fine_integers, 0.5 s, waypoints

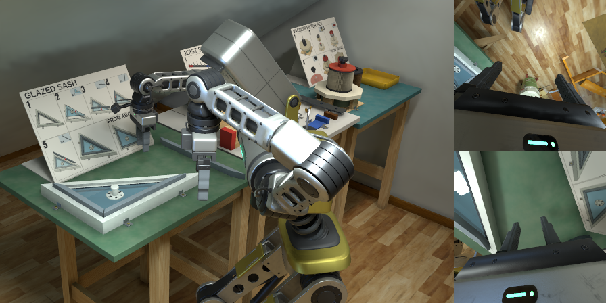R 389 -363 96, 1 0 -100, 42 -91 0, 42. L 229 253 319, 0 0 -100, 0 100 0, 110. Base. Camera 290 1282 906, -10 -89 -45, -100 8 6
38881,-36293,9578,-30696,-6678,-105,4239,22928,25304,31922,4,-31410,12,11000,0,0,0

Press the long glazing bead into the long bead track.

31044,-47997,9565,-30416,7744,-66,4239,22935,25301,31921,7,-31419,-9,11000,1,2,0
